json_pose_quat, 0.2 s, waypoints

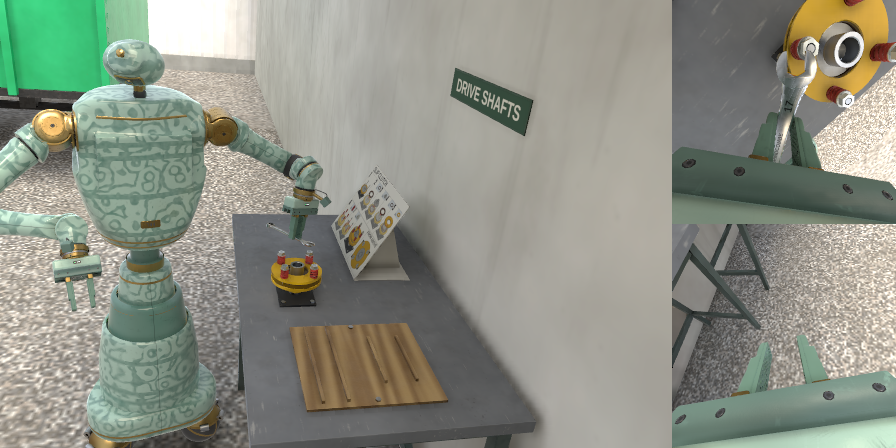R 456 -219 76, 71 4 -70, 5 -100 0, 33. L 346 407 144, 11 -18 -98, 30 -93 21, 18. Base. Camera 1786 -248 890, -80 44 -40, 44 89 10
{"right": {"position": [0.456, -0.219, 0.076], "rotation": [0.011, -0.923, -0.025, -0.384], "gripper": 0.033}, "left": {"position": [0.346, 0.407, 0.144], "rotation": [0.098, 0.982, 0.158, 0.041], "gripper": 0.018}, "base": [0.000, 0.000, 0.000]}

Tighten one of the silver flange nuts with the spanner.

{"right": {"rotation": [0.011, -0.923, -0.025, -0.385]}, "left": {"position": [0.364, 0.400, 0.147], "rotation": [0.112, 0.986, 0.120, 0.041], "gripper": 0.000}}
